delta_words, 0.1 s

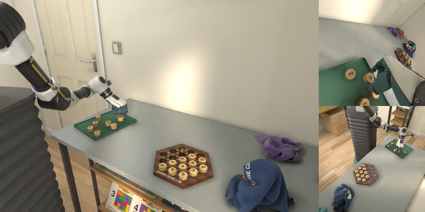R -224 527 1070, 0 100 0, 99 0 -16, 16, tips 15 23 124, 15 65 125, 6 44 66, -9 40 58, -21 39 53. Base. Camera 1359, 0 40 92, 100 1 0

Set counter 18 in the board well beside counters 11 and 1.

R right 25 up 15 near 21 tipaway 0 close 15t501514497i502487496m500500498r500501499l500501499 B500500500
